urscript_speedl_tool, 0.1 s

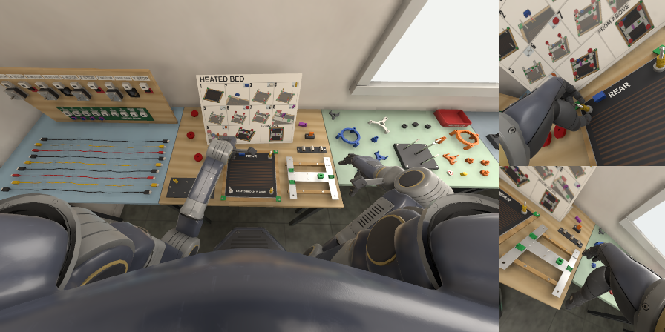R 340 533 228, 0 100 0, 0 0 100, 96, tips 15 -12 123, 21 106 124, 4 106 125, -13 107 122, -28 104 102. L -75 645 391, 0 100 2, -2 2 -100, 14, tips 15 -26 125, 15 -67 126, 6 -43 71, -10 -41 65, -21 -39 59. Base. Head 0 63. Camera 684, 0 89 45, 100 0 0

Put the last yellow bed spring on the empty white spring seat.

speedl(in_tool([0.000, 0.000, 0.000, 0.00, 0.00, 0.00]), a=5) # right
rq_move(0) # right
set_thumb([0.000, 0.000, 0.000]) # right
set_index([0.000, 0.000, 0.000]) # right
set_middle([0.000, 0.000, 0.000]) # right
set_ring([0.000, 0.000, 0.000]) # right
set_little([0.000, 0.000, 0.000]) # right
speedl(in_tool([0.000, -0.002, -0.080, 0.00, 0.00, 0.00]), a=5) # left
rq_move(218) # left
set_thumb([0.000, 0.000, 0.000]) # left
set_index([0.000, 0.000, 0.000]) # left
set_middle([0.000, 0.000, 0.000]) # left
set_ring([0.000, 0.000, 0.000]) # left
set_little([0.000, 0.000, 0.000]) # left
set_base([0.000, 0.000, 0.00])
set_head([0.00, 0.00])
